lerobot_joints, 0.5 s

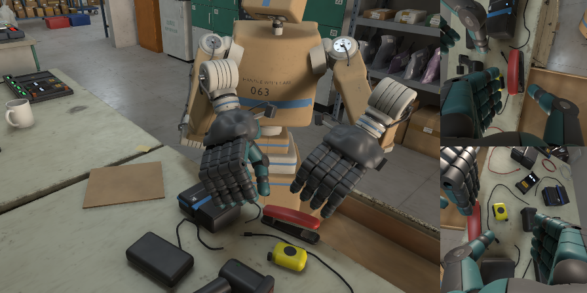R joints 66 14 94 26 -105 59, 747 -88 279, 56 30 -77, 76 -56 34, 84, tips 0 -57 181, 43 54 184, 14 54 184, -14 54 184, -43 54 184. L joints 64 20 88 51 -108 1, 695 76 235, 26 -51 -82, -75 42 -50, 60, tips 0 45 180, 43 -40 183, 14 -40 183, -14 -40 183, -43 -40 183. Torso joints 234. Camera 1321 -104 723, -86 -7 -51, -8 100 0
{"right_j1.pos": 66.3, "right_j2.pos": 14.1, "right_j3.pos": 93.6, "right_j4.pos": 26.4, "right_j5.pos": -105.2, "right_j6.pos": 58.6, "right_grip.pos": 54, "right_thumb_x.pos": 0.0, "right_thumb_y.pos": -56.6, "right_thumb_z.pos": 180.6, "right_index_x.pos": 42.7, "right_index_y.pos": 53.6, "right_index_z.pos": 183.6, "right_middle_x.pos": 14.2, "right_middle_y.pos": 53.6, "right_middle_z.pos": 183.6, "right_ring_x.pos": -14.2, "right_ring_y.pos": 53.6, "right_ring_z.pos": 183.6, "right_little_x.pos": -42.7, "right_little_y.pos": 53.6, "right_little_z.pos": 183.6, "left_j1.pos": 63.9, "left_j2.pos": 19.6, "left_j3.pos": 88.1, "left_j4.pos": 51.1, "left_j5.pos": -108.2, "left_j6.pos": 1.4, "left_grip.pos": 38, "left_thumb_x.pos": 0.0, "left_thumb_y.pos": 45.4, "left_thumb_z.pos": 180.0, "left_index_x.pos": 42.7, "left_index_y.pos": -40.1, "left_index_z.pos": 183.1, "left_middle_x.pos": 14.2, "left_middle_y.pos": -40.1, "left_middle_z.pos": 183.1, "left_ring_x.pos": -14.2, "left_ring_y.pos": -40.1, "left_ring_z.pos": 183.1, "left_little_x.pos": -42.7, "left_little_y.pos": -40.1, "left_little_z.pos": 183.1, "t1.pos": 234.3}

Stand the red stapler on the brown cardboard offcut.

{"right_j1.pos": 61.2, "right_j2.pos": -2.0, "right_j3.pos": 99.2, "right_j4.pos": 11.0, "right_j5.pos": -106.1, "right_j6.pos": 54.8, "right_grip.pos": 54, "right_thumb_x.pos": 0.0, "right_thumb_y.pos": -57.2, "right_thumb_z.pos": 180.6, "right_index_x.pos": 42.7, "right_index_y.pos": 54.5, "right_index_z.pos": 183.6, "right_middle_x.pos": 14.2, "right_middle_y.pos": 54.5, "right_middle_z.pos": 183.6, "right_ring_x.pos": -14.2, "right_ring_y.pos": 54.5, "right_ring_z.pos": 183.6, "right_little_x.pos": -42.7, "right_little_y.pos": 54.5, "right_little_z.pos": 183.6, "left_j1.pos": 63.7, "left_j2.pos": 30.1, "left_j3.pos": 86.3, "left_j4.pos": 61.0, "left_j5.pos": -107.6, "left_j6.pos": -0.5, "left_grip.pos": 37, "left_thumb_x.pos": 0.0, "left_thumb_y.pos": 43.3, "left_thumb_z.pos": 179.9, "left_index_x.pos": 42.7, "left_index_y.pos": -40.0, "left_index_z.pos": 183.0, "left_middle_x.pos": 14.2, "left_middle_y.pos": -41.0, "left_middle_z.pos": 183.1, "left_ring_x.pos": -14.2, "left_ring_y.pos": -40.0, "left_ring_z.pos": 183.0, "left_little_x.pos": -42.7, "left_little_y.pos": -40.0, "left_little_z.pos": 183.0, "t1.pos": 234.2}
